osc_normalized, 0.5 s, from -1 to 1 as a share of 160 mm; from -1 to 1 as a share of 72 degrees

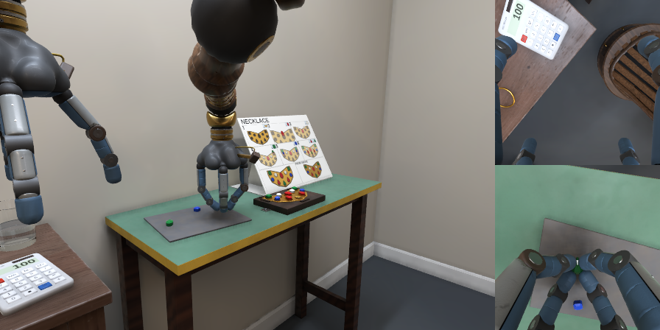R 684 -230 47, 1 0 -100, 54 84 0, 13, tips 0 -16 178, 16 0 178, 0 16 178, -16 0 178. L 469 220 223, 0 0 -100, 0 -100 0, 195, tips 0 110 179, 110 0 179, 0 -110 179, -110 0 179. Camera -4 240 323, 76 -62 -20, -63 -78 0

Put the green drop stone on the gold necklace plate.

[-0.078, -0.262, 0.129, 0.003, -0.002, -0.449, 1.00, 0.000, 0.000, 0.000, 0.000, 0.000, 0.000, 0.000, 0.000, 0.000, 0.000, 0.000, 0.000, 0.000, 0.000, 0.000, 0.000, 0.000, 0.000, -1.00, 0.000, 0.000, 0.000, 0.000, 0.000, 0.000, 0.000, 0.000, 0.000, 0.000, 0.000, 0.000]
